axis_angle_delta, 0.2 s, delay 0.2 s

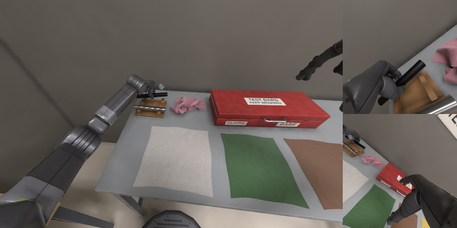R 344 -316 1245, 0 0 -100, 100 0 0, 96, tips 15 -12 123, 24 105 124, 6 106 125, -10 40 68, -21 38 65. L 715 149 939, 24 -2 -97, -97 9 -24, 17, tips 17 -31 124, 19 -64 126, 4 -62 126, -12 -61 120, -27 -58 109. Base. Head 3 43. Camera 91 3 1404, 71 4 -70, 5 -100 0

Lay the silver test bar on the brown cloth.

right position: 0.7 1.2 -0.5; rotation: 0.20 -0.98 0.02 0.5; gripper: 9.3; thumb: 0.0 0.8 0.2; index: -0.1 -0.6 0.2; middle: 0.0 -0.4 0.0; ring: 0.0 0.1 -0.4; little: 0.0 0.1 -0.7
left position: -0.5 0.5 1.3; rotation: 0.83 -0.53 -0.16 0.1; gripper: 0.2; thumb: 0.1 -4.0 -2.1; index: 0.1 2.4 -1.0; middle: 0.0 1.3 -0.6; ring: 0.1 0.5 -0.2; little: 0.0 0.0 -0.1
base: 0.0 0.0 0.0
